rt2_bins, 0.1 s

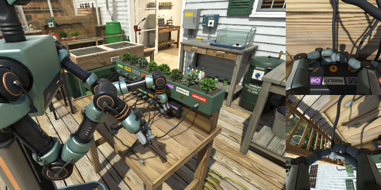R 481 -232 203, 56 -1 -83, 2 100 1, 5, tips 0 -13 130, 12 8 130, -12 10 131. L 651 151 51, 14 8 -99, -44 90 1, 5, tips 0 13 130, 12 -8 130, -12 -10 131. Base. Camera 380 -682 629, 16 87 -47, 98 -19 -3

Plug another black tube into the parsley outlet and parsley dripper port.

0 128 128 128 128 128 129 255 128 128 128 128 128 128 128 128 128 128 128 128 128 128 128 255 128 130 130 128 127 129 128 127 130 128 128 128
